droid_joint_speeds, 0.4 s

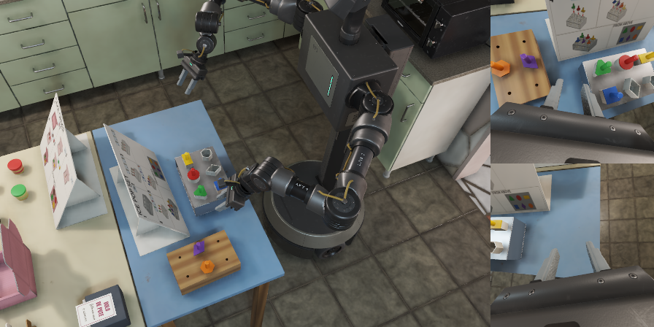R joints 96 54 -100 118 -58 -25 -48, 579 -292 186, 56 17 -81, 28 -96 0, 52. L joints 83 51 -84 109 -60 -22 -64, 611 269 171, 53 -24 -81, -41 -91 0, 35. Torso joints 745. Camera 819 1014 1501, -21 -53 -82, -94 35 2

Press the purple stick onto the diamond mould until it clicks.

[0.00, 0.00, 0.00, 0.00, 0.00, 0.00, 0.00, 0.53, -0.05, -0.05, 0.00, -0.62, 0.05, -0.05, 0.01, 0.68, 0.000]
